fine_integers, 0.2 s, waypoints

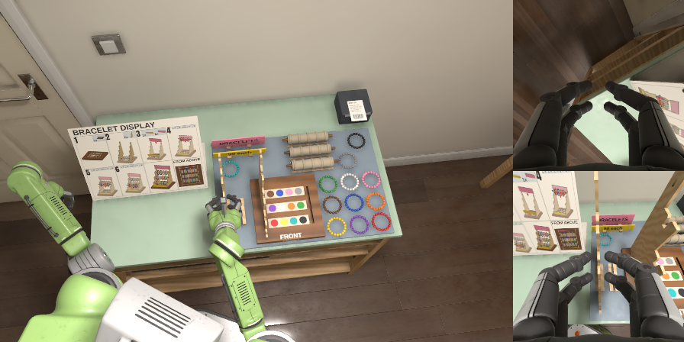R 482 73 213, 69 33 -64, 42 -91 0, 17, tips 19 -17 147, 18 17 146, -18 17 147, -18 -17 146. L 321 594 125, 0 0 -100, 99 -15 0, 18, tips 18 17 146, 18 -17 147, -18 -17 147, -18 17 147. Base. Camera 69 -162 1474, 40 13 -91, 32 -95 1
48180,7345,21276,-26268,-5807,-12243,1749,1855,-1671,14653,1842,1678,14644,-1842,1672,14688,-1842,-1729,14631,32060,59364,12502,23861,20420,-1,1788,1842,1711,14630,1842,-1678,14663,-1842,-1662,14664,-1842,1669,14660,0,0,0

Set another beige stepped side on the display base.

49348,8017,20211,-26266,-5814,-12233,1742,1855,-1669,14657,1842,1668,14649,-1842,1661,14693,-1842,-1718,14636,32090,59396,12477,23865,20422,0,1838,1842,1736,14615,1842,-1709,14695,-1842,-1709,14694,-1842,1715,14692,16,17,1
